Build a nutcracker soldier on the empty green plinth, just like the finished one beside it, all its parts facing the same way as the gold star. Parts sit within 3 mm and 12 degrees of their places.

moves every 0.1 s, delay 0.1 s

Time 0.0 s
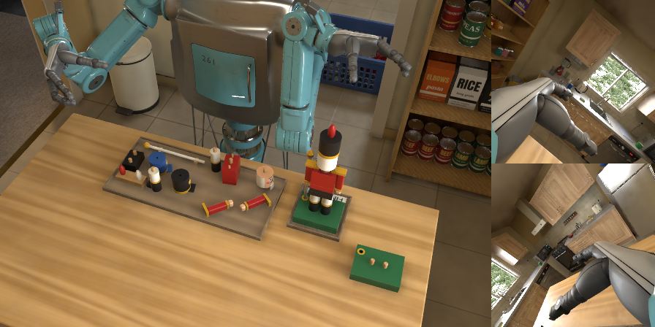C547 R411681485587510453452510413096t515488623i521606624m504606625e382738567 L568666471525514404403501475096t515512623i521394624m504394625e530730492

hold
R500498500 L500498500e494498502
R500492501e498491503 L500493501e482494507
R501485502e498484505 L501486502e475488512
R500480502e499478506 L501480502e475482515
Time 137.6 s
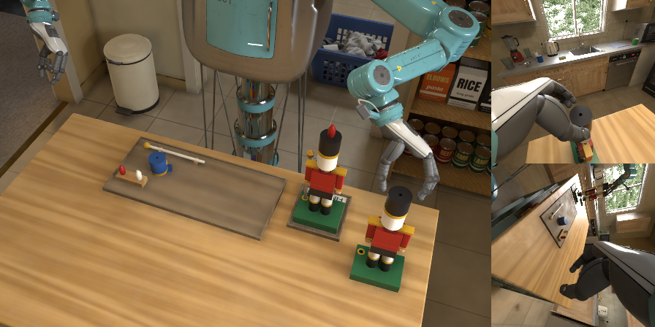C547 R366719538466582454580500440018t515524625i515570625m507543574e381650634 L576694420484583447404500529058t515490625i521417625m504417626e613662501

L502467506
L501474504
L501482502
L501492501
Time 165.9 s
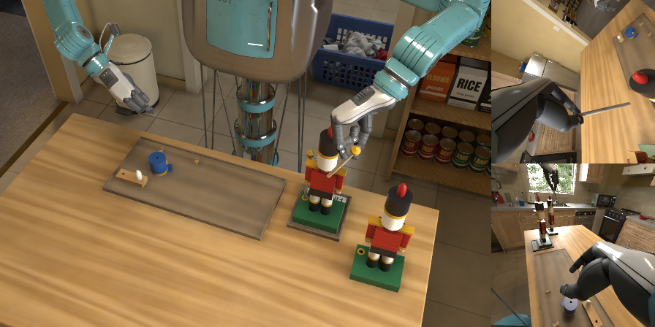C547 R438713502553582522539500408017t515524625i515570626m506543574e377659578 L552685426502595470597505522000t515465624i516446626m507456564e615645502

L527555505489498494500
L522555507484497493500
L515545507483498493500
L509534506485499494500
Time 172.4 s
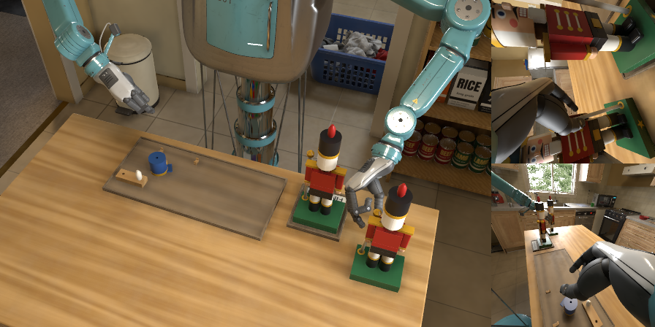C547 R438713502553582522539500408017t515524625i515570626m506543574e377659578 L567735427518573434596503529009t515471624i515436626m506456574e620659509

L501513499503498501500
L500513500503498501500
L500513499502497501500
L500513499502498501500
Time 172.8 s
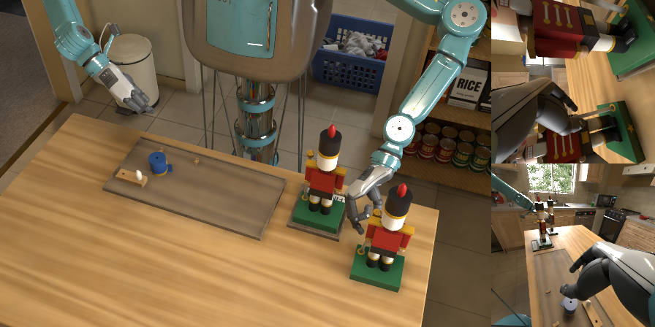C547 R438713502553582522539500408017t515524625i515570626m506543574e377659578 L567741427519576438594503533009t515471624i515436626m506456574e618662508

L501512499503498501500
L501508500
L500504500
hold
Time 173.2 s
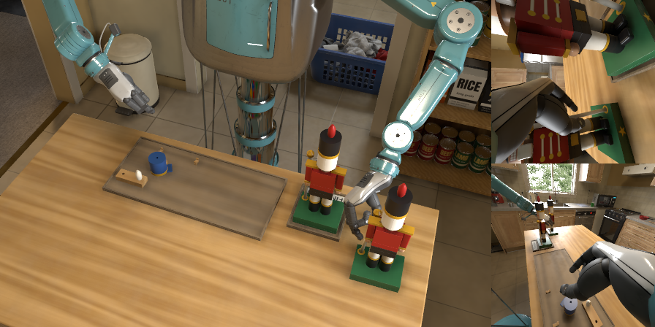C547 R438713502553582522539500408017t515524625i515570626m506543574e377659578 L567745427519578440594503534009t515471624i515436626m506456574e617664507

hold
hold
L501501499
L502502497
L501502497
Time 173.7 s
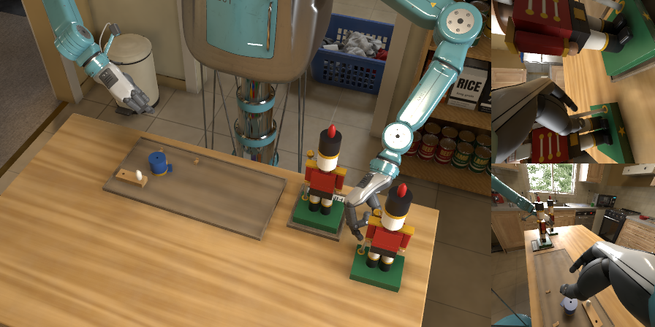C547 R438713502553582522539500408017t515524625i515570626m506543574e377659578 L568745426519578440594503534009t515471624i515436626m506456574e617664507

hold
hold
Lt500498500i501504500
Lt500495500i501506500
hold
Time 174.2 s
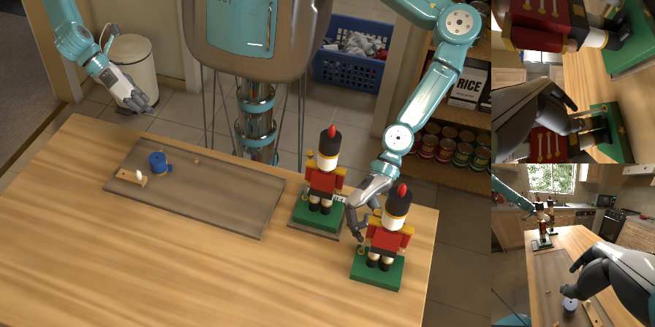C547 R438713502553582522539500408017t515524625i515570626m506543574e377659578 L568745426519578440594503534008t515470624i516438626m506457574e616664507

Lt499496500i500506500
Lt499496500i500506500
Lt500496500i501506500
Lt500496500
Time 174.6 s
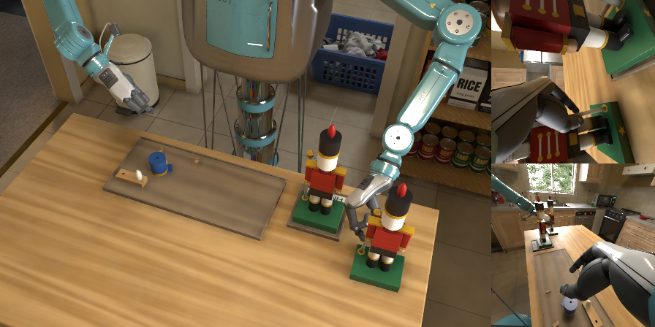C547 R438713502553582522539500408017t515524625i515570626m506543574e377659578 L568745426519578440594503534000t515465624i516444626m506457574e616664507

Lt501497499i501505498
Lt501494498i501508497m501500497
hold
Lt501492498i501509498m500500497
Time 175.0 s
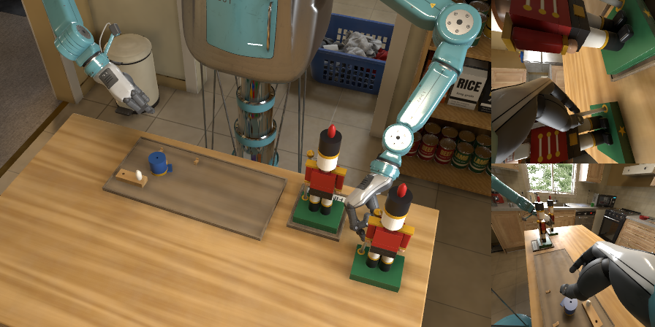C547 R438713502553582522539500408017t515524625i515570626m506543574e377659578 L567745426519578440594503534000t515464624i516446626m506456573e616664507

Lm500500497
Lm500500497
hold
Lm500500497
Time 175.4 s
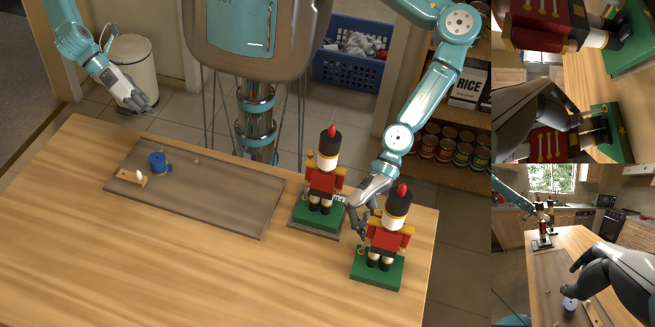C547 R438713502553582522539500408017t515524625i515570626m506543574e377659578 L567745426519578440594503534000t515464625i516446626m506456569e616664507

hold
Lm500500497
L501501500
hold
L501501500
hold
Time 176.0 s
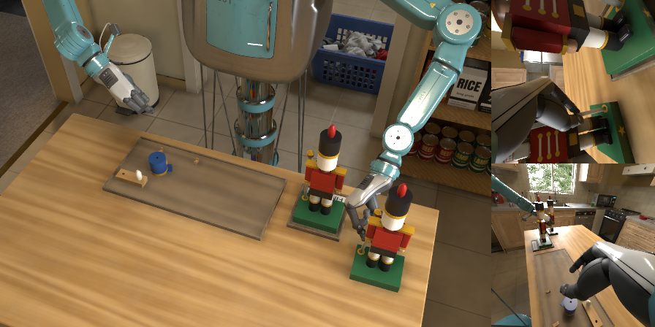C547 R438713502553582522539500408017t515524625i515570626m506543574e377659578 L568745426519578440594503534000t515464625i516446626m506456565e616664507

hold
L500501500499500499500t500494498i501507497m500499500
L499501501498500498500t500495499i501506498m500499501
L498500502498500498500t500496499m500500502
L498500502498500498500i501505499m500500503
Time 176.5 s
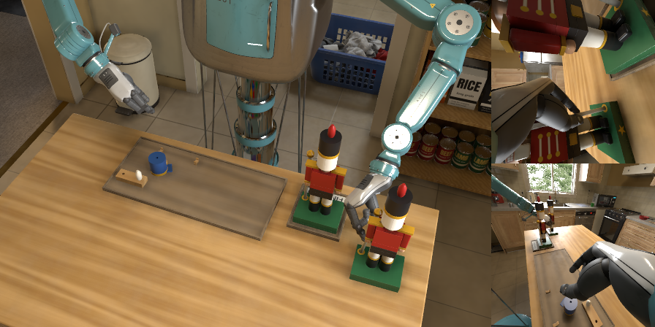C547 R438713502553582522539500408017t515524625i515570626m506543574e377659578 L567745426521576439594502534000t515464625i516446626m506456566e617665507

L498500501498500498500t501496499
L498500502498500498500t501497499i501504499m500500503
hold
L500500500m500501502
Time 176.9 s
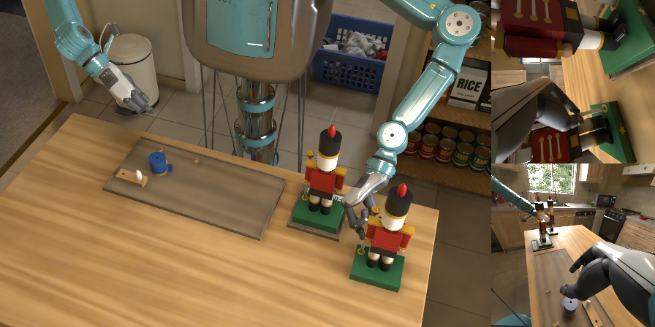C547 R438713502553582522539500408017t515524625i515570626m506543574e377659578 L567745427523574437594500534000t515465625i517446626m506456569e617665508

Lm500500502
Li500502499
hold
hold
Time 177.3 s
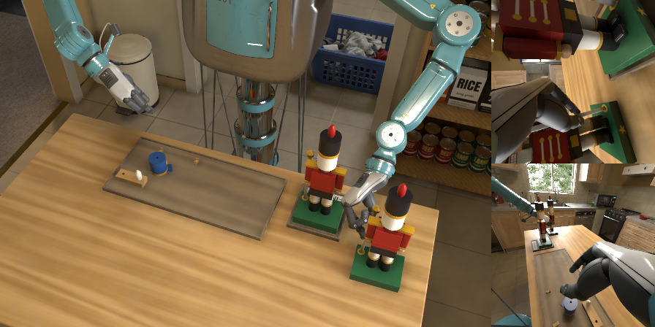C547 R438713502553582522539500408017t515524625i515570626m506543574e377659578 L567745427523574437594500534000t515467625i517448626m506456571e617665508

L499500500
L498500500
hold
L498500500m500500501
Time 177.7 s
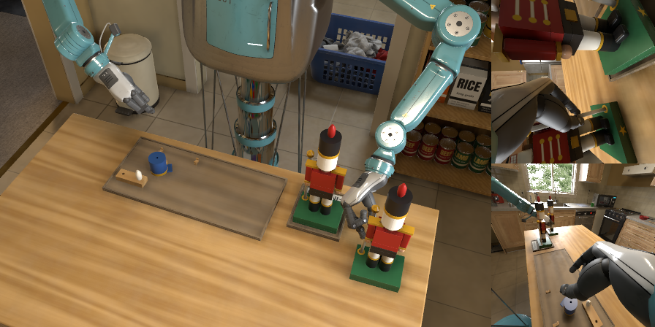C547 R438713502553582522539500408017t515524625i515570626m506543574e377659578 L566745427523574437594500534000t515467625i517448626m506456571e617665507

hold
hold
hold
Lt500497499
Lt500499500i500499500
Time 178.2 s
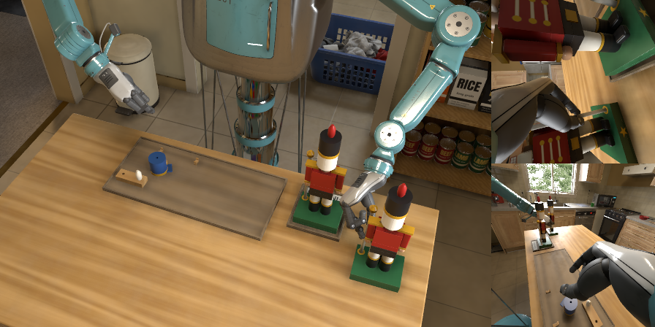C547 R438713502553582522539500408017t515524625i515570626m506543574e377659578 L566745427523574437594500534000t515467625i517448626m506456572e616666507

Lt500501500
Lt500501500i499497501
Lt500502500i499496501
Lt500502499i499495501
